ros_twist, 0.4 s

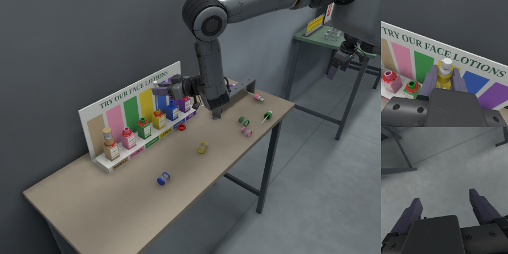R 299 -238 933, 19 -6 -98, 25 -96 11, 94. L 330 641 1027, 71 64 -28, 68 -74 2, 29. Base. Camera -647 919 1611, 73 -31 -60, -39 -92 0

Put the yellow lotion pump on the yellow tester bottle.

right_twist: {linear: {x: 0.000, y: 0.000, z: 0.000}, angular: {x: 0.00, y: 0.00, z: 0.00}}
right_gripper: {position: 0.094}
left_twist: {linear: {x: 0.000, y: -0.001, z: -0.047}, angular: {x: -0.04, y: 0.01, z: 0.00}}
left_gripper: {position: 0.019}
cmd_vel: {linear: {x: 0.000, y: 0.000}, angular: {z: 0.000}}
